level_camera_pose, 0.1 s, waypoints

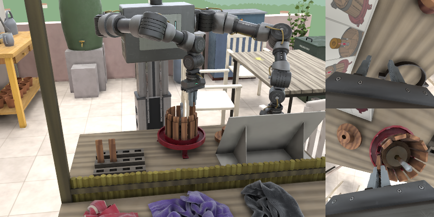R 134 594 1397, 0 100 0, -80 0 -60, 8. L 525 752 1367, 0 100 0, -34 0 94, 48. Base. Camera 802, -1 41 91, 100 2 0
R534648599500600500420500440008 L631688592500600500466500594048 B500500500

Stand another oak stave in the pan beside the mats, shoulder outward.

R534651599500600500420500440000
